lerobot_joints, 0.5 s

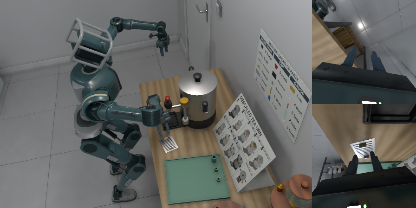R joints 106 37 -128 126 -105 89 -15, 361 -248 58, 12 -49 -86, 97 24 0, 37. L joints 108 63 -113 85 98 -83 -21, 489 417 132, 1 0 -100, 65 76 1, 44. Torso joints 337. Base. Camera 287 -1345 1432, 3 70 -71, 98 -16 -11
{"right_j1.pos": 106.2, "right_j2.pos": 36.7, "right_j3.pos": -128.4, "right_j4.pos": 126.2, "right_j5.pos": -104.8, "right_j6.pos": 88.7, "right_j7.pos": -14.9, "right_grip.pos": 33, "left_j1.pos": 107.8, "left_j2.pos": 63.5, "left_j3.pos": -113.4, "left_j4.pos": 85.2, "left_j5.pos": 98.1, "left_j6.pos": -82.9, "left_j7.pos": -21.0, "left_grip.pos": 40, "t1.pos": 336.8, "forward.pos": 0.0, "left.pos": 0.0, "turn_left.pos": 0.0}

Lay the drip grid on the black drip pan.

{"right_j1.pos": 99.7, "right_j2.pos": 36.5, "right_j3.pos": -128.0, "right_j4.pos": 123.9, "right_j5.pos": -110.1, "right_j6.pos": 88.4, "right_j7.pos": -13.7, "right_grip.pos": 33, "left_j1.pos": 107.8, "left_j2.pos": 63.5, "left_j3.pos": -113.4, "left_j4.pos": 85.3, "left_j5.pos": 98.1, "left_j6.pos": -82.9, "left_j7.pos": -21.0, "left_grip.pos": 40, "t1.pos": 336.4, "forward.pos": -0.1, "left.pos": -0.2, "turn_left.pos": 0.0}
